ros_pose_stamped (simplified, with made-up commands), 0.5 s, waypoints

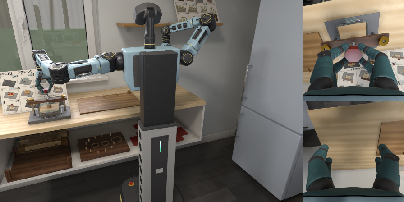R 348 -218 317, 0 0 -100, 0 100 0, 112, tips 19 -66 131, 19 66 131, -19 66 131, -19 -66 131. L 277 628 189, 0 0 -100, 8 100 0, 18, tips 19 17 131, 19 -18 131, -19 -18 130, -19 18 131. Base. Camera -1171 376 656, 88 -28 -38, -30 -95 1
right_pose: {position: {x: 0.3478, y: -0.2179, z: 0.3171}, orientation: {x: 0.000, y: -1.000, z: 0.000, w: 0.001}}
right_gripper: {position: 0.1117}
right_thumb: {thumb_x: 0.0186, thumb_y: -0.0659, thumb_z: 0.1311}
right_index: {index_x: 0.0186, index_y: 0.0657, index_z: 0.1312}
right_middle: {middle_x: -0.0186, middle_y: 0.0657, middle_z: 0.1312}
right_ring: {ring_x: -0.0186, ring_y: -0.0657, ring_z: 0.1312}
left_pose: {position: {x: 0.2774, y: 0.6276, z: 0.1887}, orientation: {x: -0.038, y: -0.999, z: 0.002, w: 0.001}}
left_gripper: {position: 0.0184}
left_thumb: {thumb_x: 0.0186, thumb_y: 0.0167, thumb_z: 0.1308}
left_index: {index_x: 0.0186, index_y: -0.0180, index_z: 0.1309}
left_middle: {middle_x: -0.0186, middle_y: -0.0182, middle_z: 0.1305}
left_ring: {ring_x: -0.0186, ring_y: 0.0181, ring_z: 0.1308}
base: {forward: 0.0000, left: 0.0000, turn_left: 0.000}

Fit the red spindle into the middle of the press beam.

right_pose: {position: {x: 0.3475, y: -0.2181, z: 0.3167}, orientation: {x: 0.000, y: -1.000, z: -0.001, w: 0.001}}
left_pose: {position: {x: 0.2755, y: 0.6282, z: 0.1827}, orientation: {x: -0.038, y: -0.999, z: -0.002, w: -0.002}}
left_gripper: {position: 0.0038}
left_thumb: {thumb_x: 0.0180, thumb_y: 0.0082, thumb_z: 0.1277}
left_index: {index_x: 0.0196, index_y: -0.0058, index_z: 0.1268}
left_middle: {middle_x: -0.0176, middle_y: -0.0073, middle_z: 0.1264}
left_ring: {ring_x: -0.0176, ring_y: 0.0089, ring_z: 0.1275}
base: {forward: -0.0001, left: 0.0001, turn_left: 0.000}
